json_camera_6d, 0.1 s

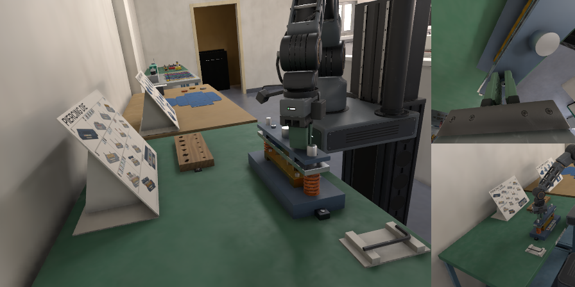R 188 -5 614, 10 93 35, 59 -34 73, 11. Base. Camera 371, -11 -93 -34
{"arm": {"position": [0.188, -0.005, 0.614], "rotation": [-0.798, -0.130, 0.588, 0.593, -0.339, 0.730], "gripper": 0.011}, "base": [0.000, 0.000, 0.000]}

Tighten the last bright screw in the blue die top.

{"arm": {"position": [0.191, -0.005, 0.616], "rotation": [-0.412, -0.279, 0.867, 0.905, -0.236, 0.354], "gripper": 0.000}, "base": [0.000, 0.000, 0.000]}
